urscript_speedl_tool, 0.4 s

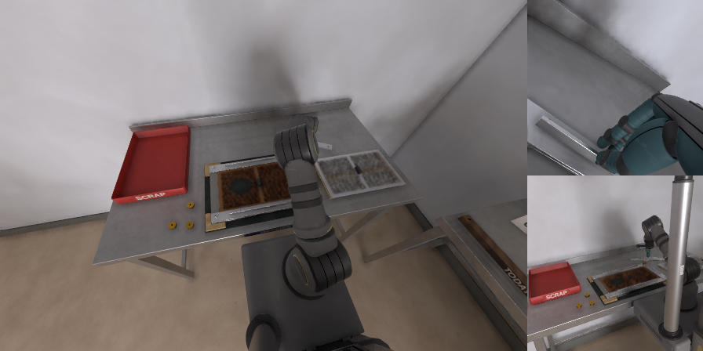R 212 600 663, 3 99 12, 47 -12 88, 2, tips 12 30 104, 20 43 106, 5 46 105. Base. Head -12 54. Camera 630, 0 81 58, 100 0 0

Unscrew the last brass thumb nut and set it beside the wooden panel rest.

speedl(in_tool([0.009, -0.038, -0.081, 0.05, -0.02, 0.51]), a=5)
rq_move(117)
set_thumb([0.000, -0.044, 0.001])
set_index([-0.001, 0.046, -0.001])
set_middle([0.000, 0.046, 0.000])
set_base([0.000, 0.000, 0.000])
set_head([0.00, 0.00])
